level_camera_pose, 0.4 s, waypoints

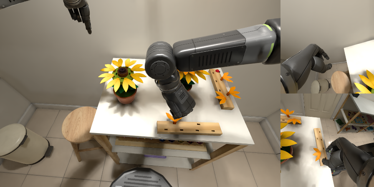R 128 405 251, -3 96 28, 75 21 -63, 17, tips 15 25 124, 15 69 126, 7 44 74, -9 40 66, -22 39 60. L -212 265 545, 1 100 0, 27 0 -96, 8, tips 15 -31 125, 16 -63 126, 7 -44 74, -10 -41 66, -21 -39 59. Base. Head 5 49. Camera 1359, 0 79 61, 100 0 0
R532601313497596528575521437017t500500500i500500500m500500500r500500500l500500500 L447566386501600500527500404008t500500500i500500500m500500500r500500500l500500500 B500500500 E500500

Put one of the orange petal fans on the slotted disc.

R536612311500596527596508474016m500500499l500500499 L447566386500600500527500404007r500500499
